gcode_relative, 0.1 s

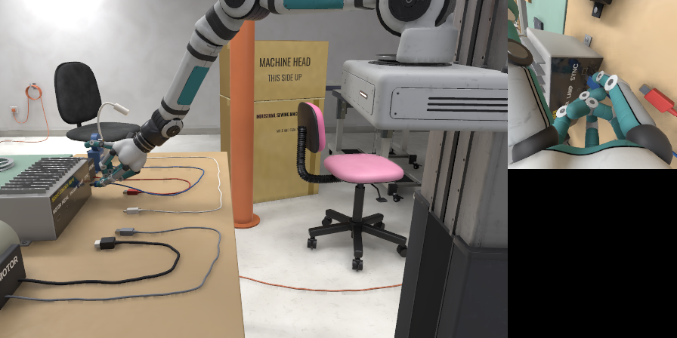R 791 -264 60, 75 12 -65, -61 50 -61, 87, tips 0 -118 127, 15 -6 151, -13 -17 93, -10 11 150, 12 4 124. Camera 310 774 452, 5 -95 -32, -100 -5 1

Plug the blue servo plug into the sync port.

G91 G1 X1.1 Y-0.8 Z0.0 A-0.7 B-0.2 C-1.0 S71.8
